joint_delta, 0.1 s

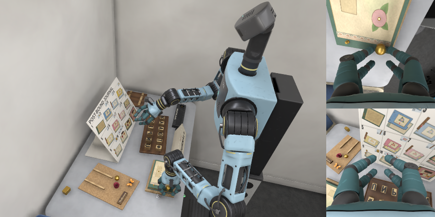R joints 0 24 -34 118 1 -56 115, 482 -81 208, 71 27 -65, 36 -93 0, 16, tips 19 -16 131, 19 16 131, -19 16 131, -19 -16 131. L joints -11 38 -41 115 18 -85 59, 255 194 49, -1 7 -100, -98 -20 0, 27, tips 18 21 131, 19 -21 131, -19 -21 131, -19 21 131. Torso joints 820. Base. Camera 254 830 1083, 9 -76 -64, -98 -19 9

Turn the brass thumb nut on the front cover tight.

Rt500500500i500500500m500500501 L429416591499454461766499t500500500i500501500m500500500r500500500 B500500500
